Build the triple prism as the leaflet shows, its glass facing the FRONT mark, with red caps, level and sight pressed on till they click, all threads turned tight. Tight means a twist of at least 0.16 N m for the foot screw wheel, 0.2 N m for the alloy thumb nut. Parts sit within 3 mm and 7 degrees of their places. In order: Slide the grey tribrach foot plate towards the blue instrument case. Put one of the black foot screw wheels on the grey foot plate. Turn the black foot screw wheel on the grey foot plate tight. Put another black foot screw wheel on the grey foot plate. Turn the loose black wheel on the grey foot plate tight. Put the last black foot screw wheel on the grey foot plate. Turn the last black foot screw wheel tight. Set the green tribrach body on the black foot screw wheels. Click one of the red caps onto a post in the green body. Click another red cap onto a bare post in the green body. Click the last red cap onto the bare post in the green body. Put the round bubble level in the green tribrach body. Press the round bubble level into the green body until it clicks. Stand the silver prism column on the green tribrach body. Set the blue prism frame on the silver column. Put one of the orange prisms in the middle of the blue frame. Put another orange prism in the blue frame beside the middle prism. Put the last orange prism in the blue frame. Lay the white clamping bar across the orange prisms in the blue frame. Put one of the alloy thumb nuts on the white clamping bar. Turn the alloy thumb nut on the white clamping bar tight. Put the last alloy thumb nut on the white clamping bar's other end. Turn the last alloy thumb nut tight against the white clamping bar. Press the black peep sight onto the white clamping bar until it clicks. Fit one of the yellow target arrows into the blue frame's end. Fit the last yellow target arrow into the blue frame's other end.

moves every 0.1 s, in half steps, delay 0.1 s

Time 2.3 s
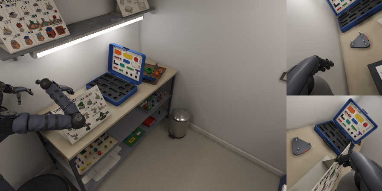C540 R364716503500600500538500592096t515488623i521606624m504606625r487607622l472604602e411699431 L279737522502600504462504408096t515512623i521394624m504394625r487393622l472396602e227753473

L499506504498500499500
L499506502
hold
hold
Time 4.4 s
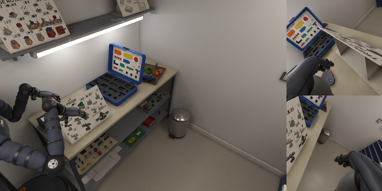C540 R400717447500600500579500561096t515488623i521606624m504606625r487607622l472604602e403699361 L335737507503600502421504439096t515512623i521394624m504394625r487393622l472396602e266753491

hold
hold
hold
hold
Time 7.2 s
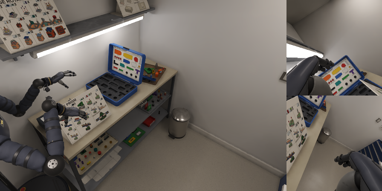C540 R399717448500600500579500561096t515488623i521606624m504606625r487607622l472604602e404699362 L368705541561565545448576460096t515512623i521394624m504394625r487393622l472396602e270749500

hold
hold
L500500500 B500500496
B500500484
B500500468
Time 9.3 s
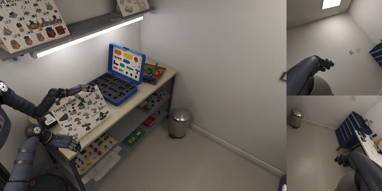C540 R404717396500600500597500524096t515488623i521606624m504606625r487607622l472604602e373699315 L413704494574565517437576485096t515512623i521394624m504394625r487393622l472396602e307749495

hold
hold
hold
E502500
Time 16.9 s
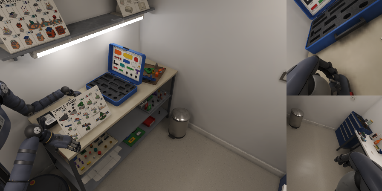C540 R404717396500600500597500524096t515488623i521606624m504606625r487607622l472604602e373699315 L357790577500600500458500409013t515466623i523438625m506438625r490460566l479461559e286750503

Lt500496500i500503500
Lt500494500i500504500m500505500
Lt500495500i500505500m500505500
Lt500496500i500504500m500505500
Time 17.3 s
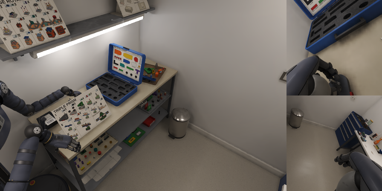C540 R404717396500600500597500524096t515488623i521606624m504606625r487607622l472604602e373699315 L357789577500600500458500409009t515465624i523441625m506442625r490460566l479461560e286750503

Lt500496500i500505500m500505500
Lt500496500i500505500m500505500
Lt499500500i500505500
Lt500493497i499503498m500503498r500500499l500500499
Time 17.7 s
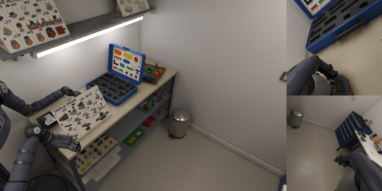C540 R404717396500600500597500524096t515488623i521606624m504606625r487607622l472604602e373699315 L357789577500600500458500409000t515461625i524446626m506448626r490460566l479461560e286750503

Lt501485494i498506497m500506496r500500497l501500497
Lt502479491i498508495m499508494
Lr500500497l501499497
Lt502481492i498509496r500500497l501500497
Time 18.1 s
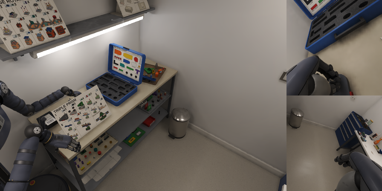C540 R404717396500600500597500524096t515488623i521606624m504606625r487607622l472604602e373699315 L357790576500600500458500409000t515457623i523449624m505453622r490460563l479461557e286750503

Lm500503499l501500498
L504498504501502499500i499504499r500500497l500500498
L517498506501512499500r500500497l500500498
L535498508501524499500l500500498
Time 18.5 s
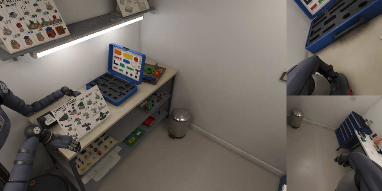C540 R404717396500600500597500524096t515488623i521606624m504606625r487607622l472604602e373699315 L357790576500600500457500410000t515455622i523451624m505454622r490460560l479461554e286750503

L552496508501532499500r500499498l500499498
L561498508500536500500i498506497
L565498507499538499500t502484493m500503499r500499499
L566498505500540497500r500499499l500499499
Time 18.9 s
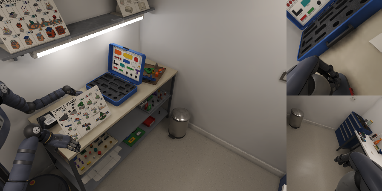C540 R404716396500600500597500524096t515488623i521606624m504606625r487607622l472604602e373699315 L366790578499600500438499422000t515456623i523450624m505455621r490460558l479460552e289746511

L565498504500540497500
L564498505500540497500r499499499l500499499
L561498508501540499500r499499499
L562498506501538499500
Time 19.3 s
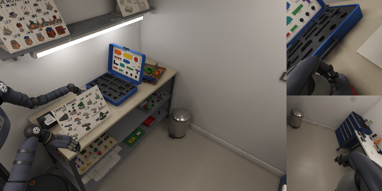C540 R404716396500600500597500524096t515488623i521606624m504606625r487607622l472604602e373699315 L376790579500600500420500440000t515456623i523450624m505456621r490459557l478459551e294742516

L561500505499536499500t501482492r500498499
L554500503499530499500
L535500502500518497500
hold
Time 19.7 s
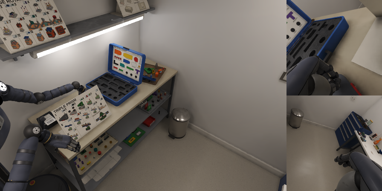C540 R404716396500600500597500524096t515488623i521606624m504606625r487607622l472604602e373699315 L386789580499600500408499462000t516457623i523450624m505458620r490457556l478458551e304735522

hold
hold
hold
Lt500490496i499502499m500494502r500501502l500501501
Lt499504500i501493501m501485505r500501503l501502506
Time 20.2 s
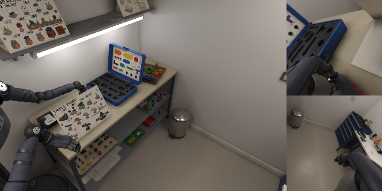C540 R404717396500600500597500524096t515488623i521606624m504606625r487607622l472604602e373699315 L388789580500600500407500464000t516457623i523449624m505458620r490457556l478459551e305734522

Lt499513501i501487501m501483504r500503508l501502505
Lt498516501i501486501m501481505r500501505l500501504
Li500489501m502477506l500500502
Lt499505501i500496501m501482504r500500502l500500502
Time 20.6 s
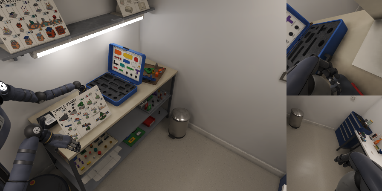C540 R404717396500600500597500524096t515488623i521606624m504606625r487607622l472604602e373699315 L389790580500600500406500465019t515471624i524435625m506438625r490459562l478461556e305734522

Lm500495501
Li500501500m500503499r500500502l500500502
Lt500499500r500500502
L499500501
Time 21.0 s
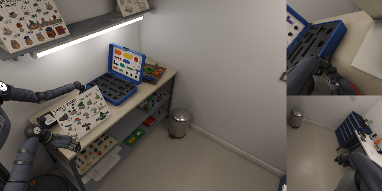C540 R404717396500600500597500524096t515488623i521606624m504606625r487607622l472604602e373699315 L389789580500600500406500465022t515472625i524435626m507434625r490459565l478461559e305734522

L501500501l501500501
L501498499
L501482499
L499466499
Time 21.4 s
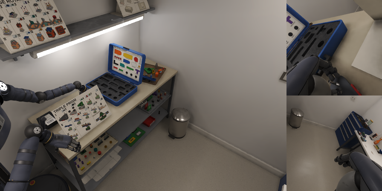C540 R404717396500600500597500524096t515488623i521606624m504606625r487607622l472604602e373699315 L389789580500600500406500465021t515471625i524435625m507434625r490459566l479461559e306734522

L499454501
L499458501
L500474500
hold
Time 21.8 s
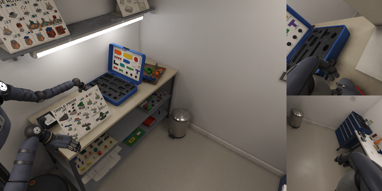C540 R404717396500600500597500524096t515488623i521606624m504606625r487607622l472604602e373699315 L389780580501600500407501465021t515471625i524435625m507434625r490459566l479461559e304733524

L500500500
hold
hold
Le490492513
Le481482527
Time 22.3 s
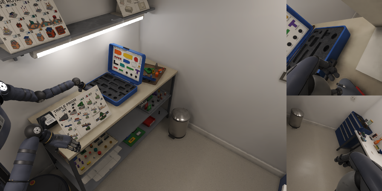C540 R404717396500600500597500524096t515488623i521606624m504606625r487607622l472604602e373699315 L389780580500600500406500465021t515471625i524435625m507434625r490459566l479461559e303732525

Le476476532
Le478474532
Le480472531
L500498500e484470530
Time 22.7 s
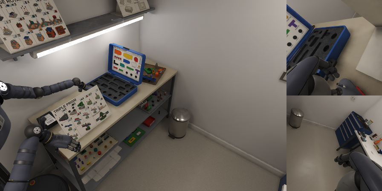C540 R404717396500600500597500524096t515488623i521606624m504606625r487607622l472604602e373699315 L389780580500600500406500465021t515471625i524435625m507434625r490459566l479461559e298727531

Le487472527
hold
L500500500
hold
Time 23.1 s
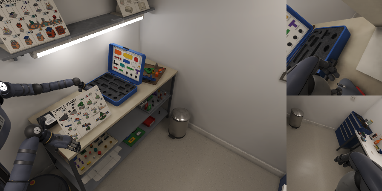C540 R404717396500600500597500524096t515488623i521606624m504606625r487607622l472604602e373699315 L389780580500600500407500465021t515471625i524435625m507434625r490459566l479461559e296723535

hold
L499496499500502500500
L500480497496504501500
L500456497493506501500
L503426492490508501500
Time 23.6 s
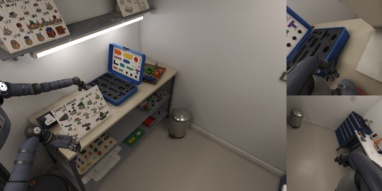C540 R404717396500600500597500524096t515488623i521606624m504606625r487607622l472604602e373699315 L389776580500600498406499467021t515471625i524435625m507434625r490459566l479461559e296722536

L504406484487510501500
L509390475486510503500
L509382463487508504500
L510380453489506506500
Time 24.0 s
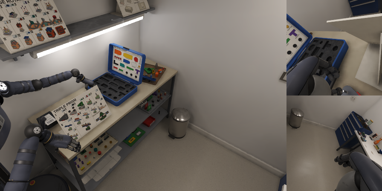C540 R404717396500600500597500524096t515488623i521606624m504606625r487607622l472604602e373699315 L390757575498599490404495473021t515471625i524435625m507435625r490459566l479461560e297717539

L512382446491504506500
L512384438496502507500
L511388431497500508500
L511396422503500509500
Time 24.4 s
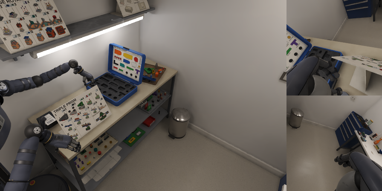C540 R404717396500600500597500524096t515488623i521606624m504606625r487607622l472604602e373699315 L392729561493599485404489475021t515471625i524435625m507435625r490459566l479461560e302708542

L511402414506500509500
L507412407508500509500
L501422407510502507500
L495438415510506504500
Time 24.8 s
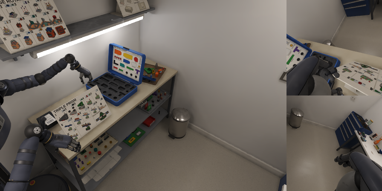C540 R404717396500600500597500524096t515488623i521606624m504606625r487607622l472604602e373699315 L393710542487599492404486475021t515471625i524435625m507435625r490459566l479461560e310703542

L492452426510508502500e523482497
L488464433507510499500e504474507
L485470436503512497500e491468514
L480476436501514496500e484472515
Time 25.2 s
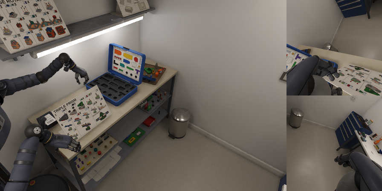C540 R404717396500600500597500524096t515488623i521606624m504606625r487607622l472604602e373699315 L391701527488599499403488481021t515471625i524435625m507435625r490459566l479461560e312697543

L475480432502516493500
L471486428499518493500
L470494423499518493500
L463502416497520491500
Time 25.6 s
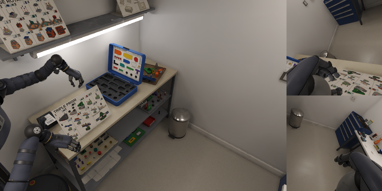C540 R404717396500600500597500524096t515488623i521606624m504606625r487607622l472604602e373699315 L385698512493600501400493493021t515471625i524435625m507435625r490459566l479461560e310697544

L456506409497520491500e487504504
L452512405499518493500e487494507
L452514407497518494500
L461514426497514497500
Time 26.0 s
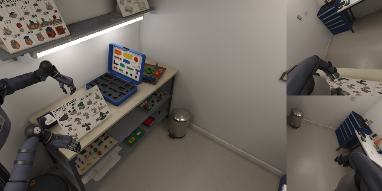C540 R404717396500600500597500524096t515488623i521606624m504606625r487607622l472604602e373699315 L376700492499600501400499507021t515471625i524435625m507435625r490459566l479461560e309697544

L475510449499508499500
L489506474500504500500
L496502493
hold
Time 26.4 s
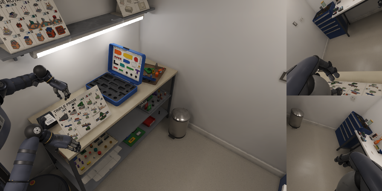C540 R404717396500600500597500524096t515488623i521606624m504606625r487607622l472604602e373699315 L372702485500600500401500511021t515471625i524435625m507435625r490459566l479461560e310699543

hold
hold
B500500495
B500500486
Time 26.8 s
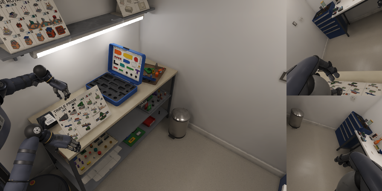C540 R404717396500600500597500524096t515488623i521606624m504606625r487607622l472604602e373699315 L372702485500600500401500511021t515471625i524435625m507435625r490459566l479461560e310698543

B500500476
R500500497 L501500496 B500500466
B500500457
B500500448
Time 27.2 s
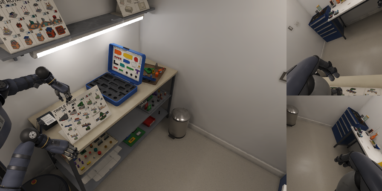C540 R402717384500600500599500514096t515488623i521606624m504606625r487607622l472604602e363699306 L379702476500600500402500521021t515471625i524435625m507435625r490459566l479461560e323699539

R500500497 B500500441
B500500435
L500498497 B500500430
R498500499 B500500425
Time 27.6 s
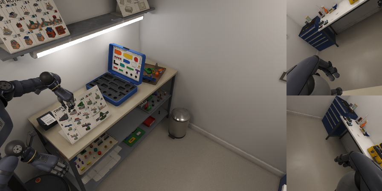C540 R395717360500600500600500495096t515488623i521606624m504606625r487607622l472604602e342699292 L390702455500600500408500539021t515471625i524435625m507435625r490459566l479461560e347699528

B500500421
B500500418
B500500418
R498500499 B500500418
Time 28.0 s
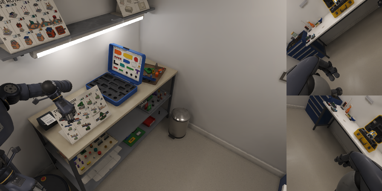C540 R380717334500600500596500471096t515488623i521606624m504606625r487607622l472604602e312699280 L397702427500600500420499560021t515471625i524435625m507435625r490459566l479461560e373699508

B500500420
B500500422
B500500426
B500500431
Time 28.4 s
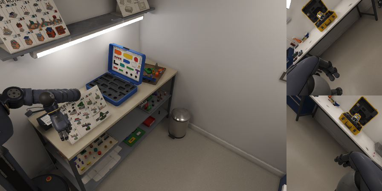C540 R359717312500600500587500450096t515488623i521606624m504606625r487607622l472604602e280699276 L398701399500600501436499577021t515471625i524435625m507435625r490459566l479461560e393699483

B500500438
R500498502 L500500502 B500500445
B500500453
B500500462
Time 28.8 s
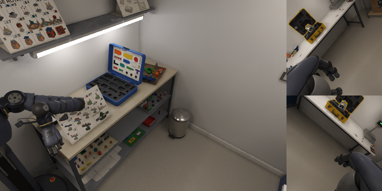C540 R341717300500600500577500436096t515488623i521606624m504606625r487607622l472604602e258699277 L394701379500600501450499586021t515471625i524435625m507435625r490459566l479461560e404699463

R502500502 B500500471
B500500481
L501500504 B500500491
R502498502 B504500498
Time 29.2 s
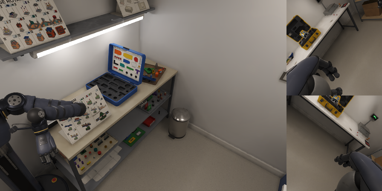C540 R334717296500600500573500431096t515488623i521606624m504606625r487607622l472604602e250699279 L392701372500600501455499589021t515471625i524435625m507435625r490459566l479461560e407699455

B512500500
L504502499 B523500501
B534500501
R507506493 B544500501
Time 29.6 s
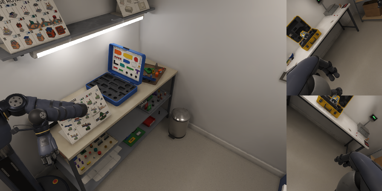C540 R340716291500600500573499432096t515488623i521606624m504606625r487607622l472604602e257699273 L398701367500600500455500589021t515471625i524435625m507435625r490459566l479461560e413699449

B552500500
B558500500
B563500501
B566500501
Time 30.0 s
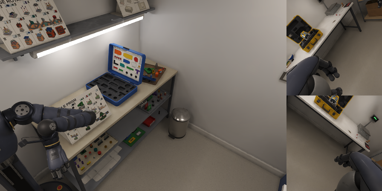C540 R359717274500600500573500432096t515488623i521606624m504606625r487607622l472604602e274699256 L416702350500600500455500589021t515471625i524435625m507435625r490459566l479461560e431699433

B568500501
B567500500
B563500500
B558500500
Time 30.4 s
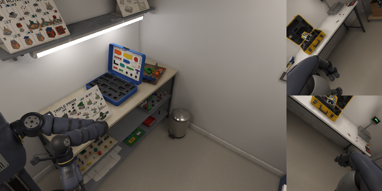C540 R378717257500600500573500432096t515488623i521606624m504606625r487607622l472604602e290699241 L435702332500600501455499589021t515471625i524435625m507435625r490459566l479461560e447699418

B551500501
B543500501
B534500500
B524500500
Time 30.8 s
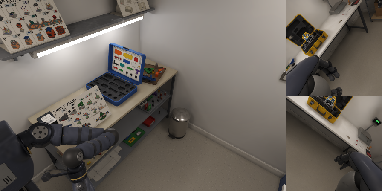C540 R394717241500600500573500432096t515488623i521606624m504606625r487607622l472604602e309699223 L451702317500600501455499589021t515471625i524435625m507435625r490459566l479461560e465699401

B512500500
B504500502
B504500507
B510500514
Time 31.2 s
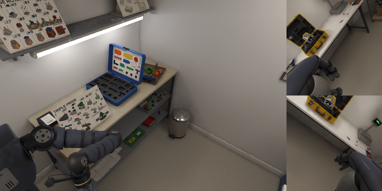C540 R397716240500600500574500432096t515488623i521606624m504606625r487607622l472604602e313699221 L453701316500600500454500589021t515471625i524435625m507435625r490459566l479461560e468699399

B516500522
R511504494 L511504494 B522501529
B527501536
B531501541
